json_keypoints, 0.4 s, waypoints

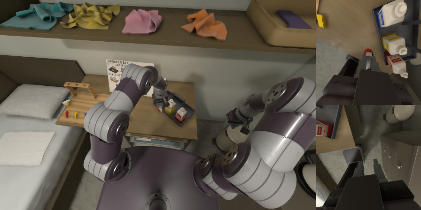R 329 -361 281, 0 0 -100, 0 -100 0, 31. L 472 43 200, 0 1 -100, 38 -93 -1, 16. Base. Camera 13 3 909, 55 6 -84, 11 -99 0
{"right": {"points": [329.7, -361.9, 401.4, 329.2, -336.1, 281.5, 329.4, -386.7, 281.3]}, "left": {"points": [472.5, 42.6, 320.4, 479.0, 26.7, 200.4, 465.5, 59.6, 200.5]}, "base": [0.0, 0.0, 0.000]}

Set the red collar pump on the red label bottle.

{"right": {"points": [329.6, -360.5, 401.9, 329.1, -334.9, 281.9, 329.3, -385.5, 281.8]}, "left": {"points": [472.4, 43.6, 320.5, 476.0, 34.7, 200.5, 468.4, 53.3, 200.5]}, "base": [0.1, -56.7, 0.002]}
